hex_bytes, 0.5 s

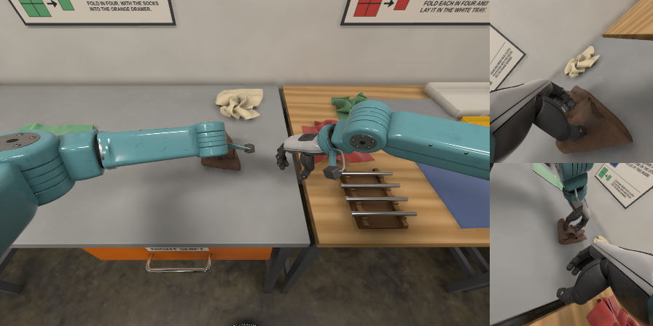R 124 424 347, 0 100 0, -70 0 71, 40, tips 15 19 124, 21 74 125, 4 74 125. L -80 458 460, -3 98 20, 17 20 -96, 44, tips 15 -18 125, 21 -77 125, 4 -77 125. Base. Head 0 49. Camera 1316, 0 75 66, 100 0 0

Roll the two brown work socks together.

8008008008008008009548008008008008008008008008008007DA7A081280D8296927F98587FD8017BD8007F97C97FF800800800800800
